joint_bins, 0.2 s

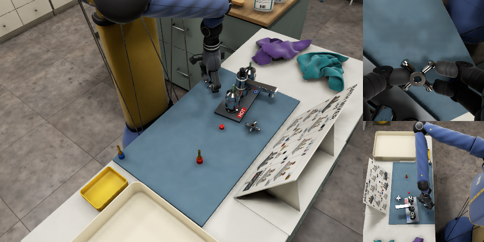R joints 93 18 -121 124 -63 -14 39, 510 -16 55, -1 0 -100, -89 46 1, 31, tips 0 -28 158, 15 25 160, -15 25 160. Torso joints 854. Camera 1189 -670 885, -54 39 -74, 64 76 -7

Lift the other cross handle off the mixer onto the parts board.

123 130 125 127 130 122 125 26 128 128 128 128 128 128 128 128 128 128
